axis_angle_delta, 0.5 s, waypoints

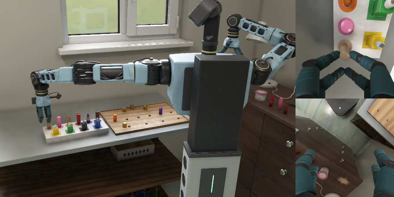R 422 -239 1121, 0 0 -100, 57 82 0, 112, tips 19 -66 131, 19 66 131, -19 66 131, -19 -66 131. L 276 734 865, 0 0 -100, -93 -36 0, 15, tips 19 16 131, 19 -16 131, -19 -7 127, -19 7 127. Base. Camera -1201 407 1552, 92 -12 -36, -11 -99 3

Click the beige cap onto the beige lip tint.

right position: 0.0 0.0 0.0; ring: 0.0 0.0 0.0
left position: 0.0 0.0 -0.2; rotation: 0.72 0.66 -0.19 0.1; gripper: 2.9; thumb: 0.0 0.7 0.0; index: 0.0 -0.7 0.0; middle: 0.0 -1.6 0.2; ring: 0.0 1.6 0.2
base: 0.0 0.0 0.0
